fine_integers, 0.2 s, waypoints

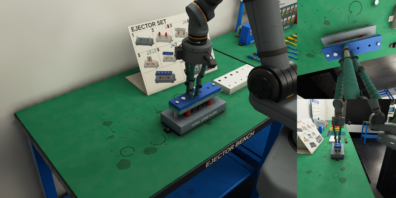R 492 -155 124, 0 0 -100, 25 -97 0, 22. Base. Camera 92 699 722, 47 -68 -56, -82 -57 0
49158,-15507,12357,31137,3880,-15,2183,0,0,0

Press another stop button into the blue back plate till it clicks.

49158,-15507,12557,31134,3882,-3,2186,-1,-7,1
